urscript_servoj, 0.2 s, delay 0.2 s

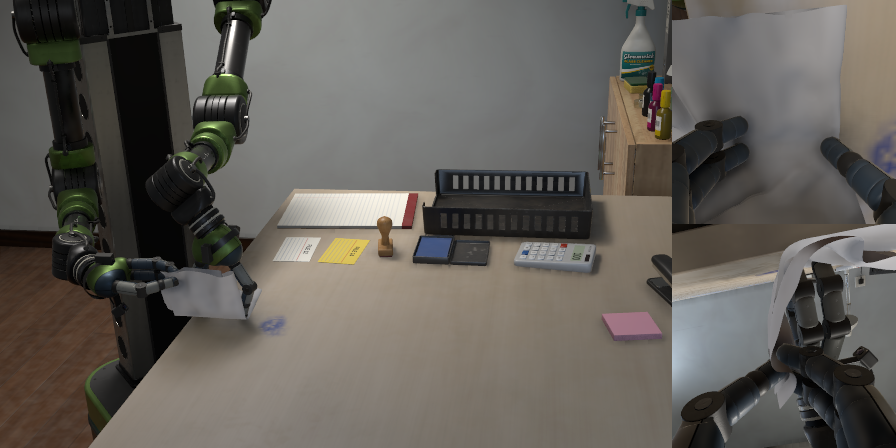R joints 19 -7 99 -100 25 14, 603 -222 82, 70 71 1, -71 70 9, 0, tips 0 -7 146, 12 3 147, -12 4 147. L joints -39 47 46 -38 -82 -103, 639 -146 19, 0 -1 -100, 81 59 -1, 56, tips 0 38 146, 12 -36 147, -12 -35 147. Torso joints 501. Camera 1964 -700 714, -80 48 -36, 53 84 -6
servoj([0.3380, -0.1268, 1.7249, -1.7519, 0.4446, 0.2482]) # right
rq_move(255) # right
set_thumb([0.000, -0.007, 0.146]) # right
set_index([0.012, 0.003, 0.147]) # right
set_middle([-0.012, 0.004, 0.147]) # right
servoj([-0.6809, 0.8169, 0.8059, -0.6699, -1.4364, -1.8037]) # left
rq_move(141) # left
set_thumb([0.000, 0.038, 0.146]) # left
set_index([0.012, -0.036, 0.147]) # left
set_middle([-0.012, -0.035, 0.147]) # left
set_torso([0.501])

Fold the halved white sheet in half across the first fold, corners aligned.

servoj([0.3350, -0.1356, 1.7271, -1.7397, 0.4417, 0.2341]) # right
set_thumb([0.000, 0.010, 0.137]) # right
set_index([0.012, -0.011, 0.140]) # right
set_middle([-0.012, -0.010, 0.140]) # right
servoj([-0.6737, 0.6017, 1.2286, -0.6655, -1.5974, -1.9394]) # left
rq_move(148) # left
set_thumb([0.000, 0.036, 0.146]) # left
set_index([0.012, -0.034, 0.146]) # left
set_middle([-0.012, -0.034, 0.146]) # left
